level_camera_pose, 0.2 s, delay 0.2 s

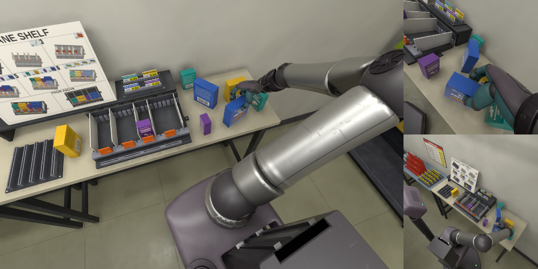R 155 618 522, -19 97 -15, -63 0 78, 36, tips 15 21 124, 24 72 125, 6 72 125, -10 40 62, -21 40 56. Base. Camera 694, 0 86 51, 100 0 0
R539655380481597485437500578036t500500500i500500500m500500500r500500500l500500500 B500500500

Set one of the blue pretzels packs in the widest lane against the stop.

R539647380481597485437500578021t502528492i499487496m499485495r500501496l500501497
